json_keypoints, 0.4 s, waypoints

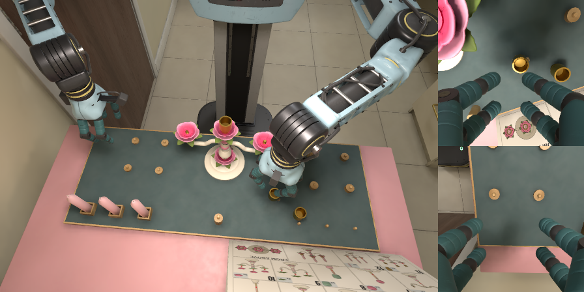R 446 -326 142, 0 0 -100, 100 4 0, 58, tips 19 -37 131, 19 37 131, -19 37 131, -19 -37 131. L 554 95 129, 0 0 -100, 38 92 0, 22, tips 18 19 131, 19 -19 131, -19 -19 131, -19 19 131. Base. Camera 783 -6 696, -48 -5 -87, -9 100 -1
{"right": {"points": [445.8, -326.4, 262.0, 407.1, -327.7, 141.9, 485.0, -324.8, 142.0], "thumb": [19.0, -36.9, 131.0], "index": [18.6, 37.3, 131.2], "middle": [-18.6, 36.9, 131.2], "ring": [-18.6, -37.1, 131.1]}, "left": {"points": [554.2, 94.6, 249.0, 561.8, 113.9, 129.0, 545.8, 75.4, 129.0], "thumb": [18.4, 19.0, 131.3], "index": [18.6, -18.8, 130.9], "middle": [-18.6, -18.9, 131.1], "ring": [-18.6, 19.0, 130.8]}, "base": [0.0, 0.0, 0.000]}

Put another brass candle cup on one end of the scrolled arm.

{"right": {"points": [446.0, -326.4, 261.8, 406.9, -327.8, 141.7, 485.5, -324.9, 141.9], "thumb": [19.0, -37.8, 130.9], "index": [18.6, 37.6, 131.2], "middle": [-18.6, 37.0, 131.2], "ring": [-18.6, -37.9, 131.1]}, "left": {"points": [551.0, 113.3, 187.6, 556.8, 133.9, 67.7, 546.1, 93.4, 67.5], "thumb": [18.4, 19.2, 131.4], "index": [18.6, -19.2, 131.0], "middle": [-18.6, -19.3, 131.2], "ring": [-18.6, 19.0, 131.0]}, "base": [-0.1, 0.0, 0.000]}
